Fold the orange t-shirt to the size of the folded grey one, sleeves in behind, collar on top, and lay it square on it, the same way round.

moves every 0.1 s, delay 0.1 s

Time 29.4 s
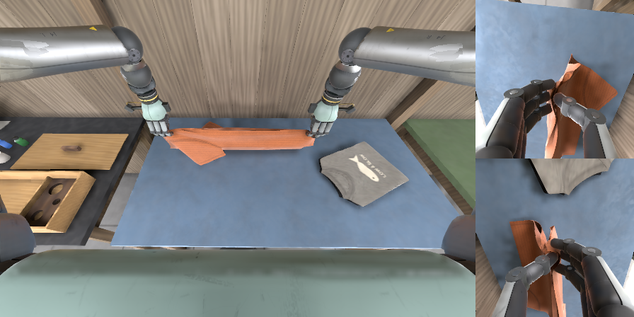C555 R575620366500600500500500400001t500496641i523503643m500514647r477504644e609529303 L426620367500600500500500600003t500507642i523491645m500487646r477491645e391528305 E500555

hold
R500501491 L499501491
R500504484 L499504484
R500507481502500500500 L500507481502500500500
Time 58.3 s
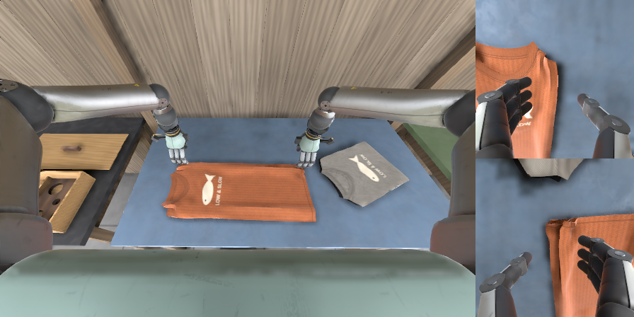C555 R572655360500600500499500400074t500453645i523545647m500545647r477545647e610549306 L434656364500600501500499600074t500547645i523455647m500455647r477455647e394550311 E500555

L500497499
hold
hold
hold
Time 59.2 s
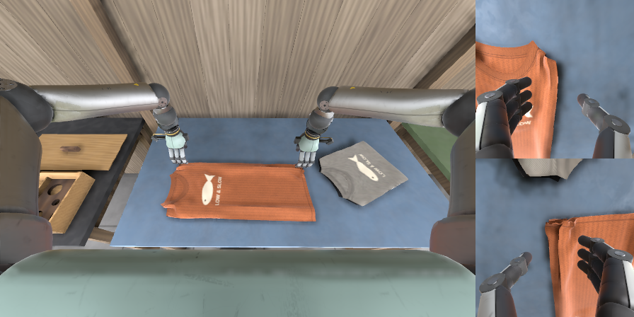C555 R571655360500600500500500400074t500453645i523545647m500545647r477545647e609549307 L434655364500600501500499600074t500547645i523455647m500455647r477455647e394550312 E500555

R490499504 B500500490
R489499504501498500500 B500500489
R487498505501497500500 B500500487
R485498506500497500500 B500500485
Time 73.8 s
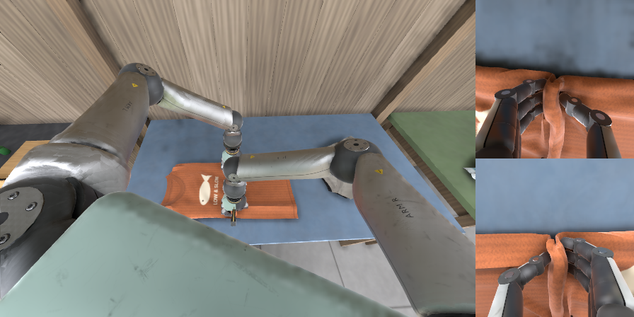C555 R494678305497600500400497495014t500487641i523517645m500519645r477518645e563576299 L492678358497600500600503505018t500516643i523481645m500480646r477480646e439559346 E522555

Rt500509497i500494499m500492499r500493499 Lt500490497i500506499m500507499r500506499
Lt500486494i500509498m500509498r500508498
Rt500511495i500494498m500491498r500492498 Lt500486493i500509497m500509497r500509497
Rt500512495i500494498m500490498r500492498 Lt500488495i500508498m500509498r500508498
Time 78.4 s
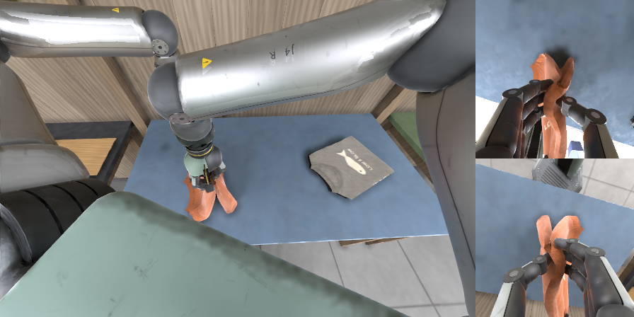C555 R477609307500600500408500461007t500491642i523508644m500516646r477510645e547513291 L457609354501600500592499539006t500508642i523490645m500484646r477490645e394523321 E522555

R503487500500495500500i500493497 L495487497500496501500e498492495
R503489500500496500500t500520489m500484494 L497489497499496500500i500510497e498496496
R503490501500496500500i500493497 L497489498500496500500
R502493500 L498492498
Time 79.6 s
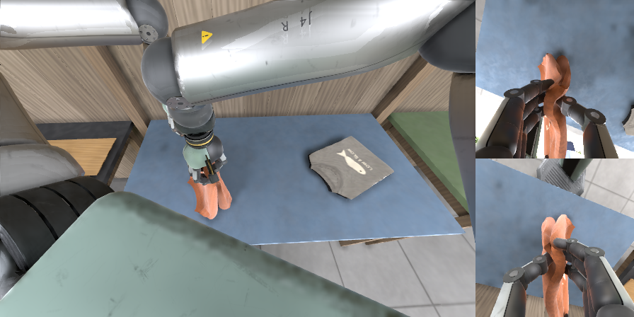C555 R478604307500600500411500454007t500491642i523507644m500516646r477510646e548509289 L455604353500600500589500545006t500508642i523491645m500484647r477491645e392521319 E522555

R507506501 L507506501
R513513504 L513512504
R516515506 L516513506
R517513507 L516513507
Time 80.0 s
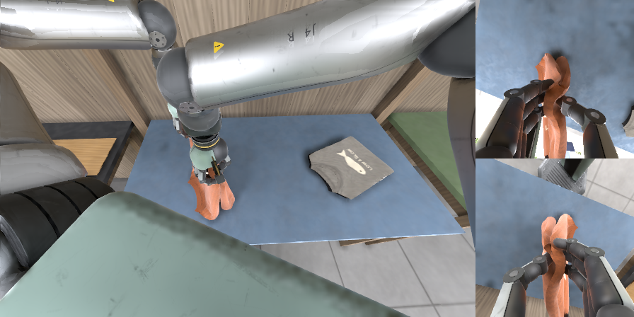C555 R482608309500600500411500455007t500491642i523507644m500516646r477510646e551511291 L459608355500600500589500545006t500508642i523491645m500484647r477491645e395521321 E522555

R516512506 L515513507
R515513505 L515513505
R516514505 L516512505
R516513506 L516512506
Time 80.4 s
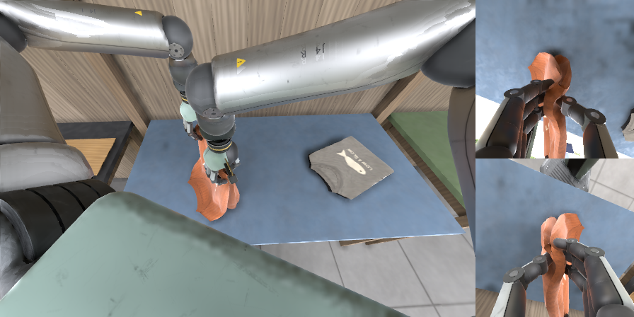C555 R489615313500600500411500454007t500491642i523507644m500516646r477510646e556515293 L466615359500600500589500545006t500508642i523491645m500484647r477491645e403521328 E522555

R516513506 L516513507
R516512506 L515512506e517501510
R510507503 L509506503
hold
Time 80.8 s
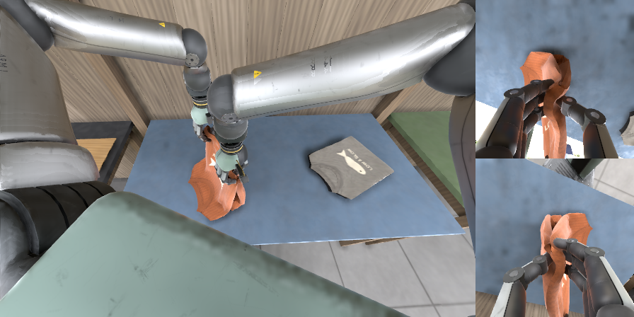C555 R495621316500600500411500455007t500491642i523507644m500516646r477510646e560518294 L471620362500600500589500545006t500508642i523491645m500484647r477491645e409522331 E522555

hold
hold
hold
hold
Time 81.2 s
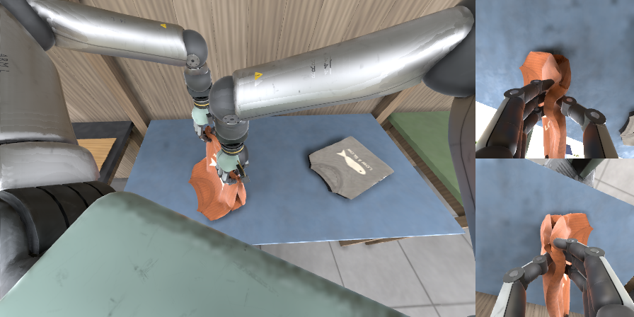C555 R495621316500600500411500454007t500491642i523507644m500516646r477510646e560518294 L471621362500600500589500545006t500508642i523491645m500484647r477491645e410522332 E522555

R502498499
R502498499 L502498499
hold
hold
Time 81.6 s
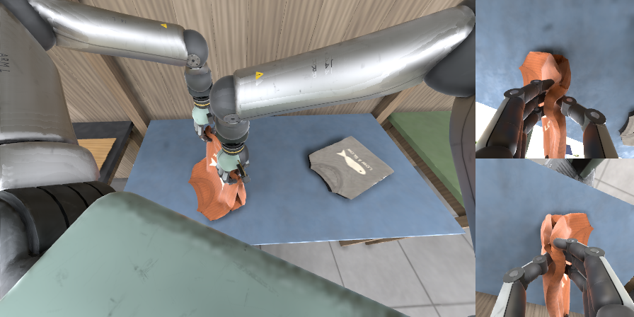C555 R495621316500600500411500454007t500491642i523507644m500516646r477510646e560518294 L472621362500600500589500545006t500508642i523491645m500484647r477491645e410522331 E522555

hold
hold
B501497500
B503491500
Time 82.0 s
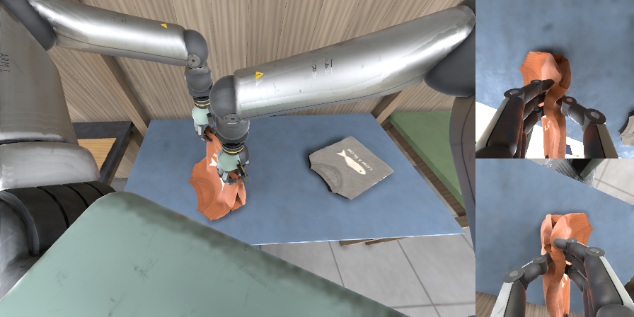C555 R495621316500600500411500454007t500491642i523507644m500516646r477510646e560518294 L472621362500600500589500545006t500508642i523491645m500484647r477491645e410522332 E522555

B506481500
B509471500
R505498498 B512463500
B514455499
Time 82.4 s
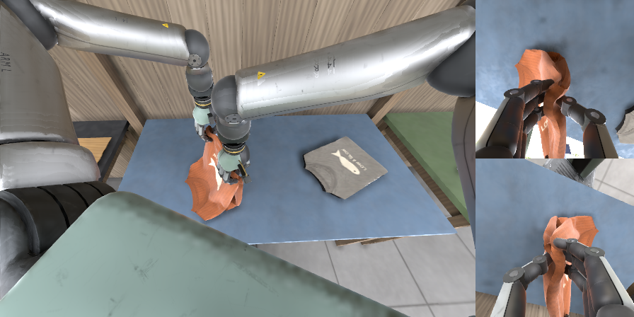C555 R496621316500600500411500455007t500491642i523507644m500516646r477510646e561518294 L473621362500600500589500545006t500508642i523491645m500484647r477491645e410522332 E522555

B516448499
B518443500
B519440500
B519438500
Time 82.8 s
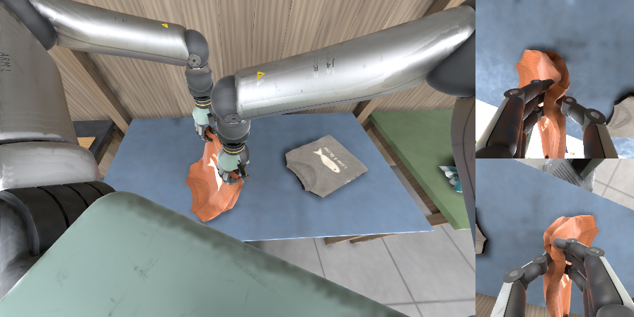C555 R495621316500600500411500454007t500491642i523507644m500516646r477510646e558518294 L472621362500600500589500545006t500508642i523491645m500484647r477491645e407522332 E522555

B520436500
B521435499
B520437499
B519440500
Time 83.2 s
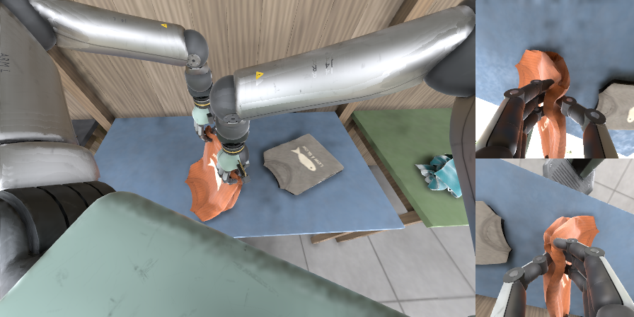C555 R495621316500600500411500454007t500491642i523507644m500516646r477510646e557518294 L472621362500600500589500545006t500508642i523491645m500484647r477491645e406522332 E522555

B517445500
B516450500
B513457500
B511465500
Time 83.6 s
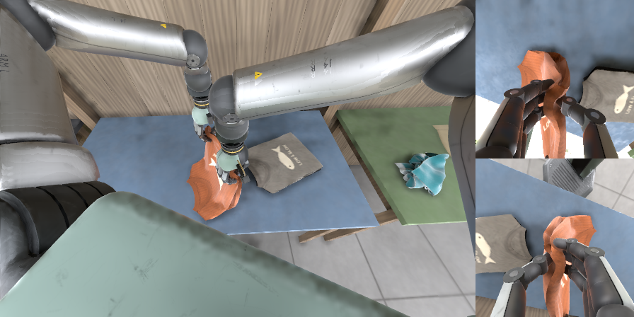C555 R494621316500600500411500454007t500491642i523507644m500516646r477510646e557518294 L471620362500600500589500545006t500508642i523491645m500484647r477491645e406522332 E522555

B508474499
B505483499
B502492500
hold
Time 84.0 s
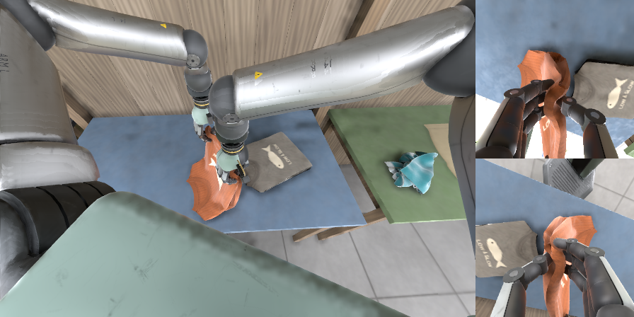C555 R494621316499600500411499454007t500491642i523507644m500516646r477510646e558518294 L471620362500600500589500545006t500508642i523491645m500484647r477491645e408522331 E522555

hold
hold
hold
hold
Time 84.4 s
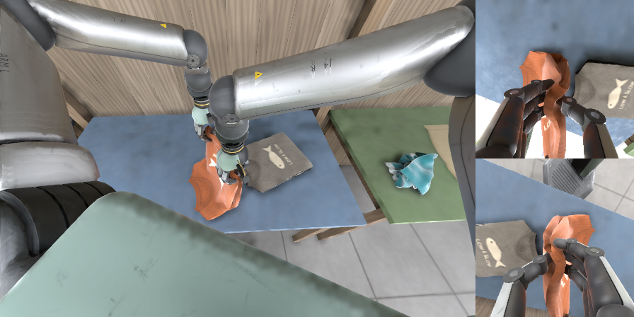C555 R495621316500600500411500454007t500491642i523507644m500516646r477510646e561518294 L472621362500600500589500545006t500508642i523491645m500484647r477491645e410522331 E522555

hold
hold
hold
hold
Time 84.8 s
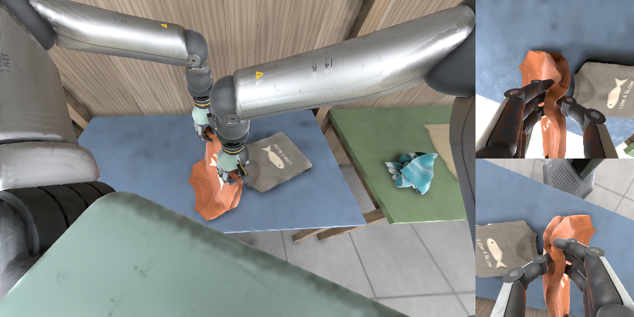C555 R495621316500600500411500454007t500491642i523507644m500516646r477510646e560518294 L471621362500600500589500545006t500508642i523491645m500484647r477491645e410522332 E522555

hold
hold
hold
B504497500
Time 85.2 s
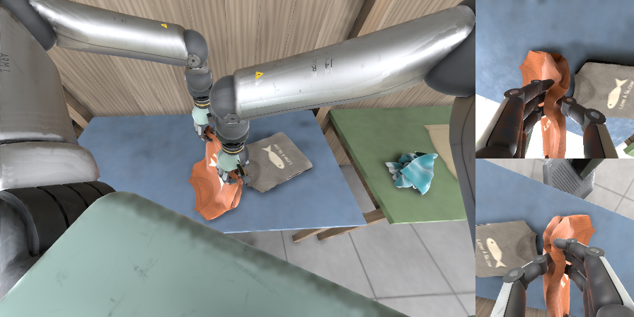C555 R495621316500600500411500454007t500491642i523507644m500516646r477510646e560518294 L472621362500600500589500545006t500508642i523491645m500484647r477491645e410522332 E522555

B512490500
B522481500
B531473500
L507499501 B539466500
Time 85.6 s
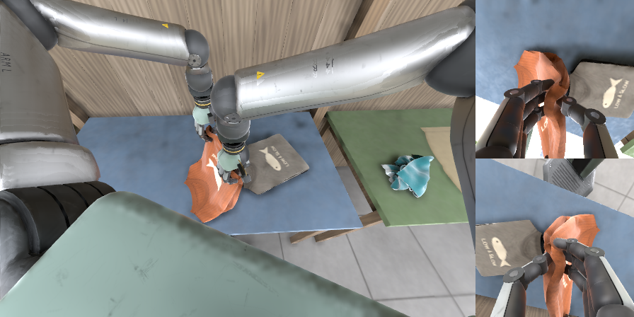C555 R496621317500600500411500454007t500491642i523507644m500516646r477510646e561518294 L473620363501600500589499545006t500508642i523491645m500484647r477491645e411522332 E522555

B544462499
B546460500
B545461500
B542464500
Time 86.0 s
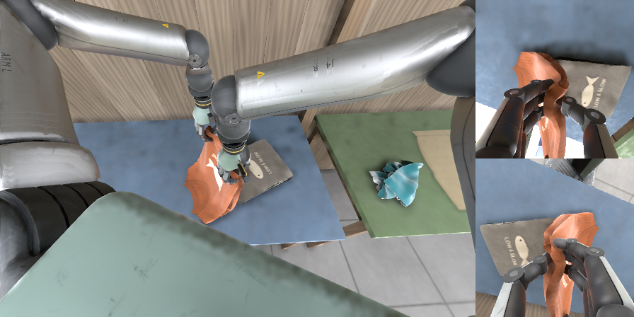C555 R495621316499600500411499455007t500491642i523507644m500516646r477510646e557518292 L472621362500600500589500545006t500508642i523491645m500484647r477491645e407522330 E522555

B537469500
B528476500
Lt500480489 B519483500
B509492500
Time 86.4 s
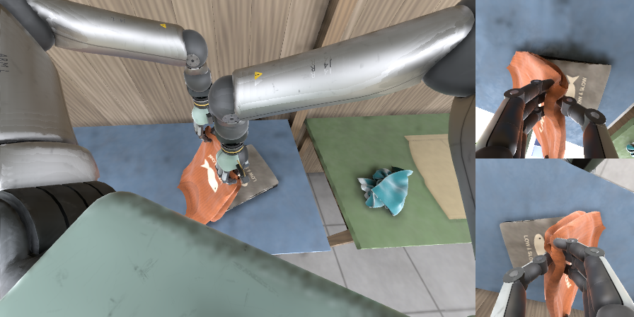C555 R494621315499600500411499454007t500491642i523507644m500516646r477510646e557518292 L471621361500600500589500545006t500508642i523491645m500484647r477491645e406522330 E522555

hold
hold
hold
hold
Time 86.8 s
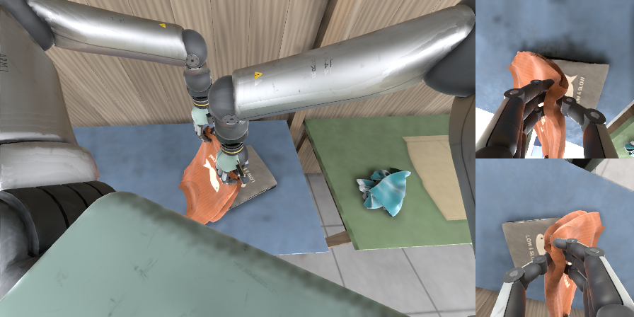C555 R495620316500600500411500454007t500491642i523507644m500516646r477510646e561518294 L471620362500600500589500545006t500508643i523491645m500484647r477491645e410522332 E522555

hold
hold
hold
hold
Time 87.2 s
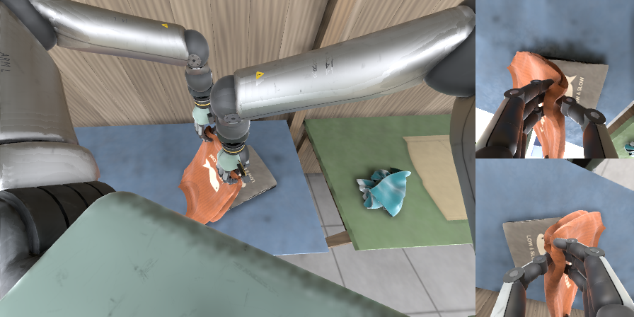C555 R495621316500600500411499455007t500491642i523507644m500516646r477510646e560518294 L472621362500600500589500545006t500508643i523491645m500484647r477491645e409522331 E522555

hold
hold
hold
hold
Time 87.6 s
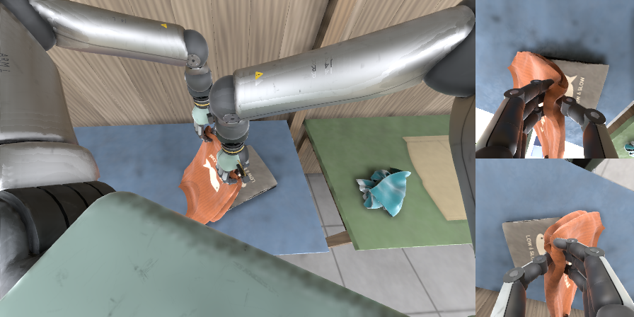C555 R495621316500600500411500454007t500491642i523507644m500516646r477510646e561518294 L472621362500600500589500545006t500508643i523491645m500484647r477491645e410522332 E522555

hold
hold
hold
hold
hold
